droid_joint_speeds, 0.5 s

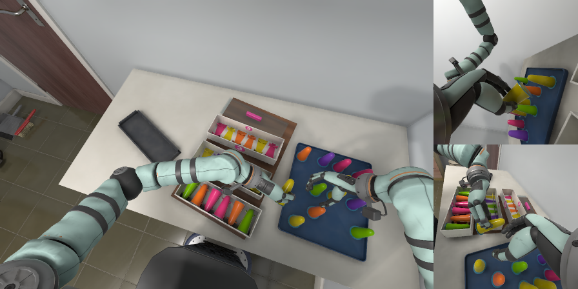R joints 30 57 -16 108 121 -100 35, 411 -232 191, -43 22 -88, 71 68 -18, 38, tips 13 14 105, 18 64 106, 3 65 106. L joints 50 19 -55 94 92 -45 -55, 403 -153 150, 31 -54 -78, 43 81 -39, 22, tips 12 -21 104, 17 -56 105, 3 -55 105. Torso joints 282. Base. Camera 237 -29 760, 39 17 -91, 31 -95 -5

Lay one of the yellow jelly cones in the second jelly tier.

[-0.55, -0.19, 0.23, 0.51, -0.75, 0.19, -0.38, 0.52, 0.000, 0.000, 0.000, 0.000, 0.000, 0.000, 0.000, 0.000, 0.000, -0.10, 0.06, 0.20, -0.42, 0.98, -0.37, -0.23, 0.92, 0.000, 0.000, 0.000, 0.000, 0.000, 0.000, 0.000, 0.000, 0.000, -0.002, 0.000, 0.000, 0.000]
